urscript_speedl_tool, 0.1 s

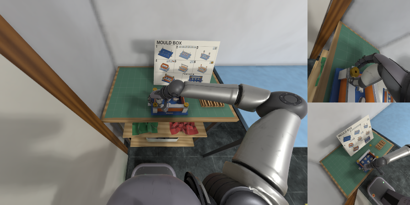R 7 483 334, 1 100 0, -83 1 56, 36, tips 13 15 104, 20 64 105, 6 64 106, -8 34 55. Base. Head 0 54. Camera 1352, 0 81 58, 100 0 0

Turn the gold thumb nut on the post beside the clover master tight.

speedl(in_tool([0.000, 0.000, 0.000, -0.02, -0.01, -1.06]), a=5)
rq_move(141)
set_thumb([0.000, 0.000, 0.000])
set_index([0.000, 0.000, 0.000])
set_middle([0.000, 0.000, 0.000])
set_ring([0.000, 0.000, 0.000])
set_base([0.000, 0.000, 0.00])
set_head([0.00, 0.00])
